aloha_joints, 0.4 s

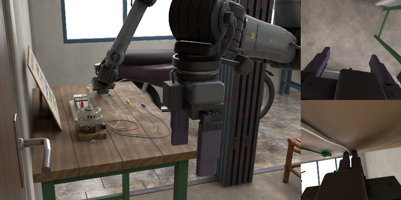R joints 11 49 -68 54 -3 -60 -30, 267 -670 18, 4 -82 -57, 100 6 0, 8. L joints -15 -3 28 123 14 -109 -41, 285 419 240, 0 0 -100, 0 -100 0, 94. Torso joints 696. Base. Camera 491 868 489, -28 -91 -32, -96 29 1
[-0.255, -0.049, 0.490, 2.141, 0.241, -1.901, -0.714, 1.00, 0.190, 0.862, -1.194, 0.938, -0.046, -1.055, -0.527, 0.09, 0.696, 0.000, 0.000, 0.000]

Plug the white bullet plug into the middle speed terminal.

[-0.255, -0.048, 0.490, 2.141, 0.241, -1.902, -0.714, 1.00, 0.009, 1.004, -0.832, 1.270, -0.266, -1.107, -0.325, 0.00, 0.696, 0.000, 0.000, 0.000]
